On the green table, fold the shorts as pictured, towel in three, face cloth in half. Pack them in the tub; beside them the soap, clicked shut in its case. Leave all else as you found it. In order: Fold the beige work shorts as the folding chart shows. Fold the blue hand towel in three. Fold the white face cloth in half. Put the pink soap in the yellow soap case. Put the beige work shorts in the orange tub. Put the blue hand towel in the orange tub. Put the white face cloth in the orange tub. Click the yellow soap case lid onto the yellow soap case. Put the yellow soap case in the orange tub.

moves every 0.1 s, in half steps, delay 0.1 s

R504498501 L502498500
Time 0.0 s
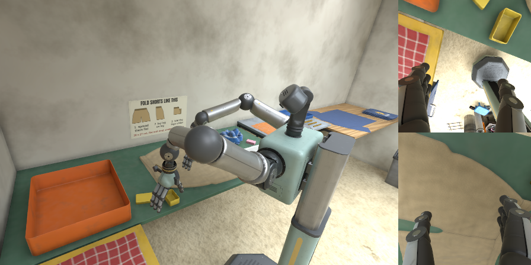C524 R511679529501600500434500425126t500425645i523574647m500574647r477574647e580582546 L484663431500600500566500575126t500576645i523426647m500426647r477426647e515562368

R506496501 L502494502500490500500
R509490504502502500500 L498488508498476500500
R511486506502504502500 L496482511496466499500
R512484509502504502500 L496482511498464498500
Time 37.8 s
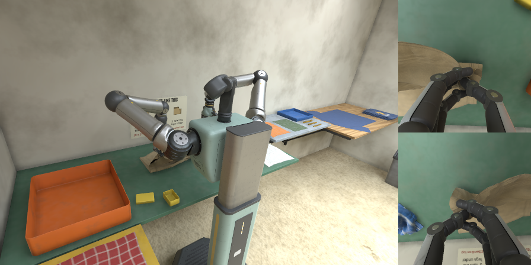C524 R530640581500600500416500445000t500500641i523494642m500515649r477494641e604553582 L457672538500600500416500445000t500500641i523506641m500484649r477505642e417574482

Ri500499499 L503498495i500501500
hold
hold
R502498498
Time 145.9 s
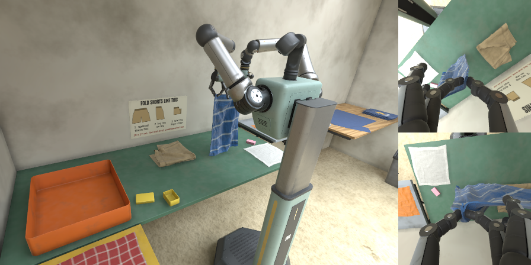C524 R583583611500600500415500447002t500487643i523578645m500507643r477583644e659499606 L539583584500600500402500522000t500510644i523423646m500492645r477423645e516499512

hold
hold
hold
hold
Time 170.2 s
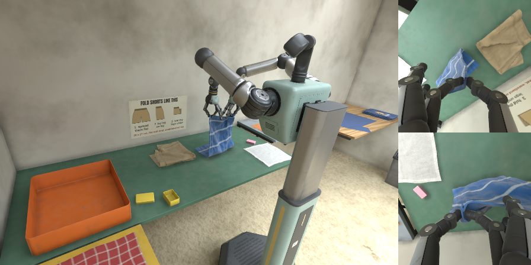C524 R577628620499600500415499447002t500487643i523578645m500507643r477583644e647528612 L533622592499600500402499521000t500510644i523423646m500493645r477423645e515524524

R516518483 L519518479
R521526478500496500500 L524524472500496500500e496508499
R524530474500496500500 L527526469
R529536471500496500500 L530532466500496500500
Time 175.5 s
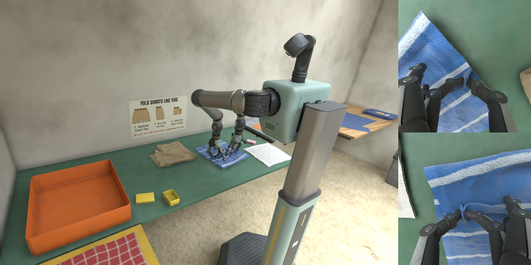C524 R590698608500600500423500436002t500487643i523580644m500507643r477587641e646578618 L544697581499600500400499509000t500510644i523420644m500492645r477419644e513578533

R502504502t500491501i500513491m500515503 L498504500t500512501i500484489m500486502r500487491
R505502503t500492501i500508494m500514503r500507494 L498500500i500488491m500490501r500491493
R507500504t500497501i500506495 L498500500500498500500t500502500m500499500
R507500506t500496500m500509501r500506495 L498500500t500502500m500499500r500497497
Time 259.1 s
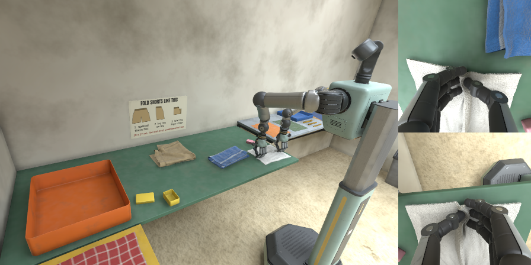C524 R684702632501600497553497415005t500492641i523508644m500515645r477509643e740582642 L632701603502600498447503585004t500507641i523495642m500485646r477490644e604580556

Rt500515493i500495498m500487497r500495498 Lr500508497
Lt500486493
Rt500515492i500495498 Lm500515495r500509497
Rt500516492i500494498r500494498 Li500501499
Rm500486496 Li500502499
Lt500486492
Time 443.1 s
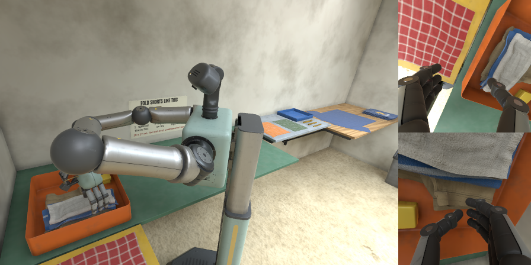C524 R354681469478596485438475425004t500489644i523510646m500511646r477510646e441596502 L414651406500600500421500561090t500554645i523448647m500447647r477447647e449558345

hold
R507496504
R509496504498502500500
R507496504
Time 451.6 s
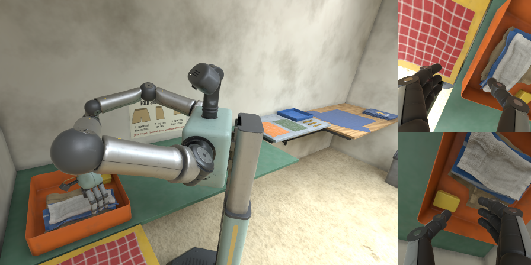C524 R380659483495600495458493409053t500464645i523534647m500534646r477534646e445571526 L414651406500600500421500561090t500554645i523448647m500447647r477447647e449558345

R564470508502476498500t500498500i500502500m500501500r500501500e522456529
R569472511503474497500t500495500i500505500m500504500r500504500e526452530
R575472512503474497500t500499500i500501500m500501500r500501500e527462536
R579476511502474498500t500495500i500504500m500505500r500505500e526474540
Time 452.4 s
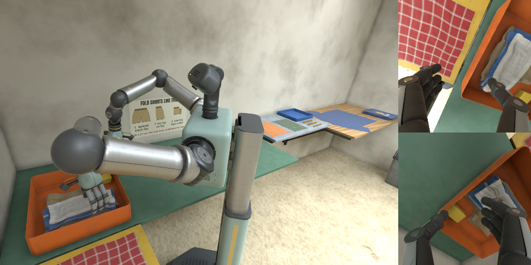C524 R412649487498600497496497400065t500458645i523540647m500541647r477541646e457556544 L414650406500600500421500561090t500554645i523448647m500447647r477447647e449558345

R581488511502476498500t500498500i500502500m500501500r500501500
R578490510503476497500t500496500i500505500m500504500r500504500
R572490509503480497500t500499500i500501500m500501500r500502500
R564492508502482498500t500495500i500504500m500505500r500505500
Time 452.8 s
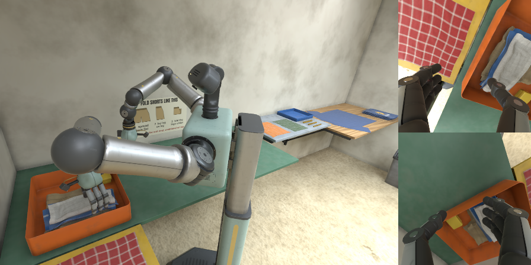C524 R428646489499600499513499401071t500455645i523544647m500543647r477543646e463553551 L414650406500600500421500561090t500554645i523448647m500447647r477447647e449558345

R556494506502484500500t500493500i500507500m500507500r500507500e519488514
R536496506t500490500i500510500m500510500r500510500
R514498503500498498500t500490500i500509500m500509500r500509500
Rt500493500
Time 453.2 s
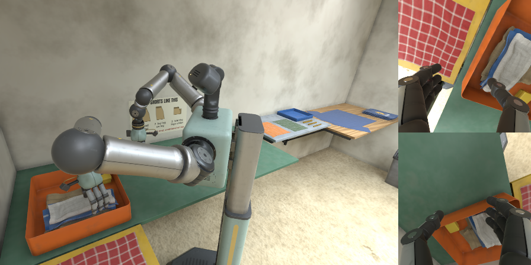C524 R438645490499600500522500402085t500448645i523551647m500551647r477551647e467551555 L414650406500600500421500561090t500554645i523448647m500447647r477447647e449559345

hold
hold
hold
hold
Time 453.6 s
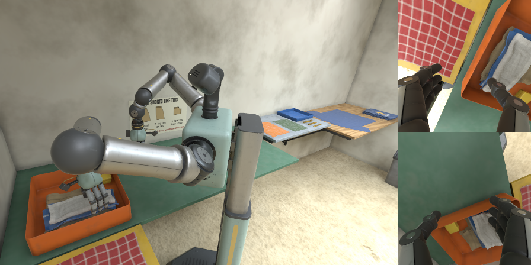C524 R438645490500600500522500402094t500443645i523555647m500555647r477555647e466551555 L414651406500600500421500561090t500554645i523448647m500447647r477447647e449558345

hold
hold
L502498500
hold
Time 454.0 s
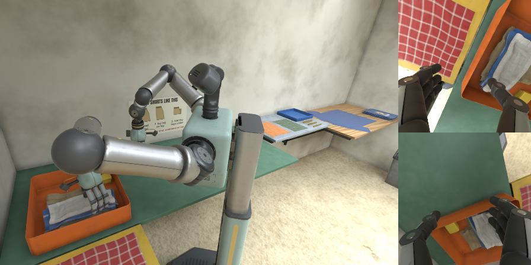C524 R438645490500600500522500402094t500443645i523555647m500555647r477555647e466551555 L414650406500600500421500561090t500554645i523448647m500447647r477447647e449558345

hold
hold
hold
hold
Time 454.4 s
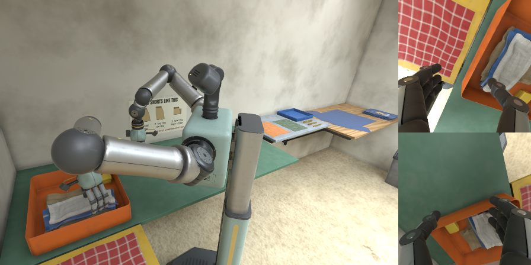C524 R438645490500600500522500402094t500443645i523555647m500555647r477555647e466551555 L414650406500600500421500561090t500554645i523448647m500447647r477447647e449558345

done
